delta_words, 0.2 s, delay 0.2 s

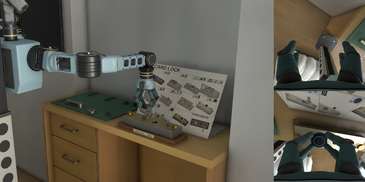R 46 500 1518, 1 100 0, 87 -1 -50, 26, tips 19 -21 130, 19 21 130, -19 20 130, -19 -21 130. L -701 356 1998, 0 100 0, 98 0 -21, 112, tips 19 66 131, 19 -66 131, -19 -66 131, -19 66 131. Base. Camera 613, 0 27 96, 100 0 0

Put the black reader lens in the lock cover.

R right 37 down 24 near 72 tipnear 1 cw 11 close 14t499508498i500485495m500487496r500515495 L right 1 B500500500
